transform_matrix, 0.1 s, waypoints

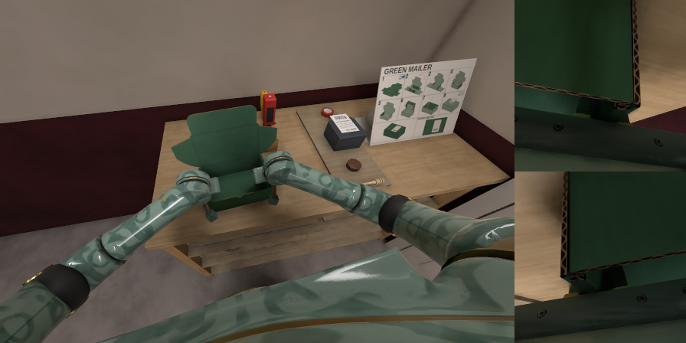R 488 -148 27, 53 1 -85, -1 100 0, 14. L 485 72 27, 53 2 -85, -2 100 2, 10. Base. Head -15 53. Camera 116 -19 572, 58 -16 -80, -26 -97 0
right matrix: -0.849 -0.013 0.529 0.488 -0.009 1.000 0.010 -0.148 -0.529 0.003 -0.849 0.027; gripper: 0.014
left matrix: -0.848 -0.016 0.530 0.485 -0.005 1.000 0.023 0.072 -0.531 0.016 -0.847 0.027; gripper: 0.010
base: 0.000 0.000 0.000
head: -0.261 0.925

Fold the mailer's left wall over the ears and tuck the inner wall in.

right matrix: -0.845 -0.024 0.534 0.488 -0.017 1.000 0.017 -0.148 -0.534 0.006 -0.845 0.037; gripper: 0.033
left matrix: -0.836 -0.009 0.548 0.485 0.003 1.000 0.021 0.072 -0.548 0.019 -0.836 0.037; gripper: 0.028
head: -0.260 0.926
